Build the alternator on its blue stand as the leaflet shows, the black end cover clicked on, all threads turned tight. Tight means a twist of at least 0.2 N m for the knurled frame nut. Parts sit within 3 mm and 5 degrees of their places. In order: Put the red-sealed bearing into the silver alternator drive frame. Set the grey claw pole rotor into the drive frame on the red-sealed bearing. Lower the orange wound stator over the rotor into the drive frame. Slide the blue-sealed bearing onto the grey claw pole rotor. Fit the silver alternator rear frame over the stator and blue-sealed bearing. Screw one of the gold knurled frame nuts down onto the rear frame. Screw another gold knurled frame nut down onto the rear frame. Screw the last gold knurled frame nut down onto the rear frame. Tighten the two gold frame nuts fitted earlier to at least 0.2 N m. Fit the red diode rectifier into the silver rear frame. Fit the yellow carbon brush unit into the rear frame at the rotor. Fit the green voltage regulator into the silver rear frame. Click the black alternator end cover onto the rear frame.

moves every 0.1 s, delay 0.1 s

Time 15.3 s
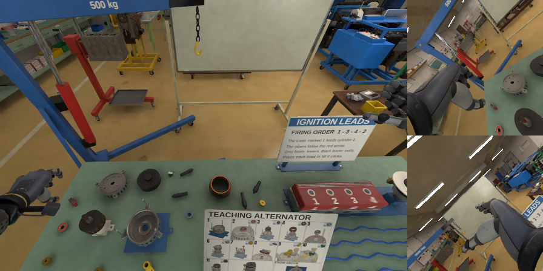C546 R598548321435494576574475562096t515488623i521606624m504606625r487607622l472604602e601617216 L377626310479593529514532406037t515489625i515418625m506457574r490460566l479461559e389603194

L471547489496500498500
L471546490495500497500
L470546490493500495500
L471547490492501494500
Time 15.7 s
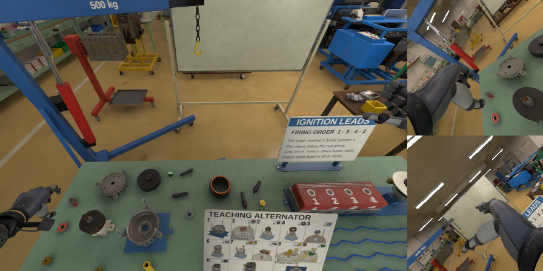C546 R598548321435494576574475562096t515488623i521606624m504606625r487607622l472604602e601617216 L364646305482595524514526405037t515489625i515418625m506457574r490460566l479461559e388600192

L471546491491501493500
L471546491490501492500
L471544491490500492500
L472540491491500494500
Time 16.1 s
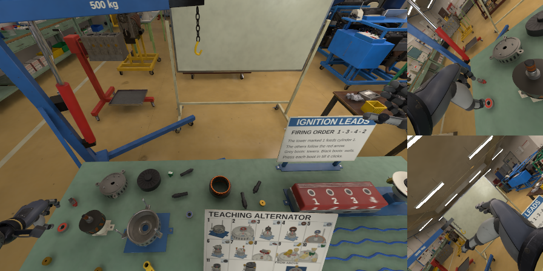C546 R598548321435494576574475562096t515488623i521606624m504606625r487607622l472604602e601617216 L353667301493599511515512402037t515489625i515418625m506457574r490460566l479461559e376590201

L478534493493500496500
L487527496496500497500
L496517498
L500507499
